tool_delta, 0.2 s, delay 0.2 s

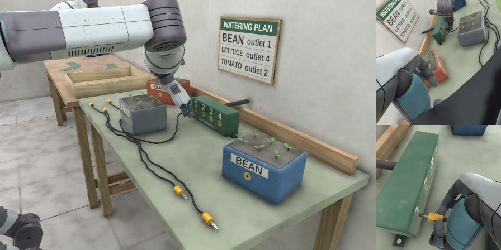R 0 446 1150, 25 88 39, 40 28 -88, 3, tips 25 40 133, 27 72 135, 9 55 79. L -439 199 1559, 0 100 1, -87 0 50, 16, tips 25 -33 133, 25 -84 135, 8 -54 93. Base. Camera 1306, 0 40 92, 100 0 0

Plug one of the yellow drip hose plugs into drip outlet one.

R513496506499500500497t504522489i504479488m500500500 L500500500500500500501t500500500i500500500m500500500 B500500500
